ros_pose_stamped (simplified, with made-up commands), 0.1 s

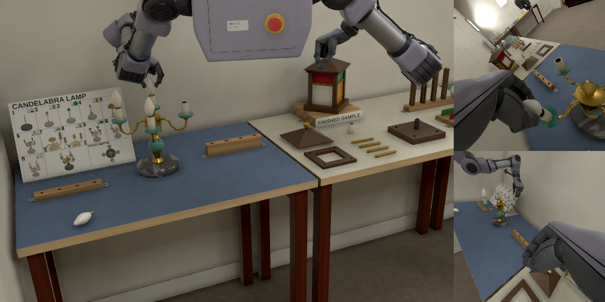R 395 -256 376, -21 25 -94, 66 75 5, 0, tips 15 41 124, 21 52 125, 5 49 125, -12 41 60, -27 39 55. L 560 358 297, 0 0 -100, -17 99 0, 29, tips 15 -24 124, 22 -68 125, 5 -68 125, -12 -43 55, -28 -40 51. Base. Camera -1339 68 831, 92 1 -40, -1 -100 -5
right_pose: {position: {x: 0.3954, y: -0.2558, z: 0.3763}, orientation: {x: -0.344, y: -0.924, z: -0.082, w: 0.146}}
right_gripper: {position: 0.0000}
right_thumb: {thumb_x: 0.0149, thumb_y: 0.0411, thumb_z: 0.1240}
right_index: {index_x: 0.0208, index_y: 0.0516, index_z: 0.1252}
right_middle: {middle_x: 0.0050, middle_y: 0.0490, middle_z: 0.1248}
right_ring: {ring_x: -0.0116, ring_y: 0.0414, ring_z: 0.0602}
right_little: {little_x: -0.0273, little_y: 0.0386, little_z: 0.0550}
left_pose: {position: {x: 0.5603, y: 0.3578, z: 0.2967}, orientation: {x: -0.084, y: 0.996, z: 0.002, w: 0.001}}
left_gripper: {position: 0.0288}
left_thumb: {thumb_x: 0.0151, thumb_y: -0.0243, thumb_z: 0.1240}
left_index: {index_x: 0.0224, index_y: -0.0683, index_z: 0.1251}
left_middle: {middle_x: 0.0050, middle_y: -0.0679, middle_z: 0.1252}
left_ring: {ring_x: -0.0118, ring_y: -0.0430, ring_z: 0.0553}
left_little: {little_x: -0.0278, little_y: -0.0404, little_z: 0.0510}
base: {forward: 0.0000, left: 0.0000, turn_left: 0.000}

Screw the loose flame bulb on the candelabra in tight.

right_pose: {position: {x: 0.3947, y: -0.2558, z: 0.3759}, orientation: {x: -0.344, y: -0.924, z: -0.082, w: 0.146}}
right_thumb: {thumb_x: 0.0158, thumb_y: 0.0451, thumb_z: 0.1229}
right_index: {index_x: 0.0208, index_y: 0.0493, index_z: 0.1245}
right_middle: {middle_x: 0.0050, middle_y: 0.0487, middle_z: 0.1239}
right_ring: {ring_x: -0.0115, ring_y: 0.0414, ring_z: 0.0603}
right_little: {little_x: -0.0273, little_y: 0.0386, little_z: 0.0551}
left_pose: {position: {x: 0.5592, y: 0.3569, z: 0.2957}, orientation: {x: -0.294, y: 0.956, z: 0.003, w: 0.000}}
left_gripper: {position: 0.0323}
left_thumb: {thumb_x: 0.0151, thumb_y: -0.0213, thumb_z: 0.1240}
left_index: {index_x: 0.0224, index_y: -0.0703, index_z: 0.1251}
left_middle: {middle_x: 0.0050, middle_y: -0.0709, middle_z: 0.1252}
left_ring: {ring_x: -0.0116, ring_y: -0.0426, ring_z: 0.0556}
left_little: {little_x: -0.0276, little_y: -0.0405, little_z: 0.0510}
